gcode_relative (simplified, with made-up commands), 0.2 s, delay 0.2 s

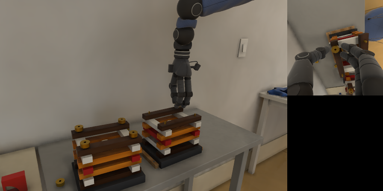R 672 -305 182, 1 1 -100, -83 56 0, 33, tips 0 -28 177, 15 27 178, -15 27 178. Base. Camera 261 379 456, 63 -72 -31, -75 -66 2

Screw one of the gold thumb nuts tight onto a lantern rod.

G91 G1 X-0.2 Y1.2 Z-0.1 A0.1 B0.1 C20.8 S32.8
